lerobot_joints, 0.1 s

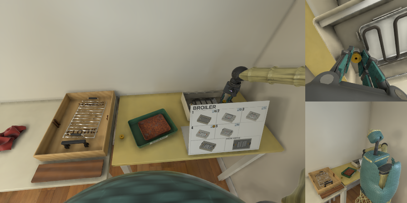R joints 113 61 38 89 103 60 -124, 739 -561 80, 0 0 -100, 60 80 0, 24. Torso joints 778. Base. Head -4 47. Camera 129 -6 766, 68 -5 -73, -7 -100 0
{"j1.pos": 113.3, "j2.pos": 60.8, "j3.pos": 38.1, "j4.pos": 89.0, "j5.pos": 103.5, "j6.pos": 59.5, "j7.pos": -124.1, "grip.pos": 22, "t1.pos": 777.7, "forward.pos": 0.0, "left.pos": 0.0, "turn_left.pos": 0.0, "pan.pos": -3.9, "tilt.pos": 47.0}

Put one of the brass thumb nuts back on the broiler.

{"j1.pos": 114.3, "j2.pos": 59.7, "j3.pos": 35.6, "j4.pos": 88.7, "j5.pos": 105.2, "j6.pos": 58.3, "j7.pos": -98.6, "grip.pos": 18, "t1.pos": 778.6, "forward.pos": 0.0, "left.pos": 0.0, "turn_left.pos": 0.0, "pan.pos": -3.9, "tilt.pos": 47.1}
